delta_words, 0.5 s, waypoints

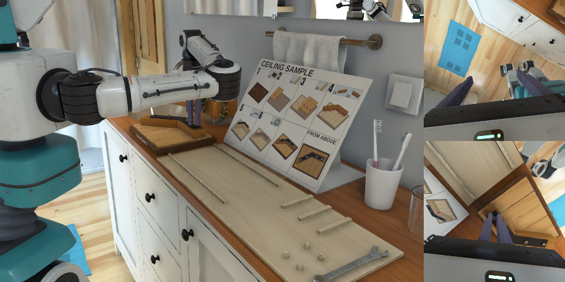R -62 364 1130, 0 100 0, -96 0 26, 13. L -649 216 1182, 1 100 0, 90 0 -43, 128. Base. Camera 439, 0 36 93, 100 1 0

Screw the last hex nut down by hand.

R right 0 cw 28 close 2 B500500500
